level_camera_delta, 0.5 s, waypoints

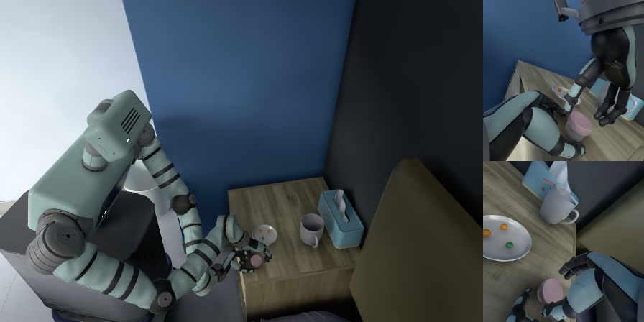R 24 1018 645, 0 100 0, 99 0 -17, 52, tips 13 7 105, 20 72 106, 5 72 105. L 2 1050 646, 96 29 -1, -1 0 -100, 34, tips 13 -7 105, 13 -70 106, 5 -36 62. Base. Camera 1546, -2 65 76, 100 3 0

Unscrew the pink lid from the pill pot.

R500516500500502500490t500504500i500493500m500493500 L515503500500500501498t500499499i500500499m501500500 B500500500
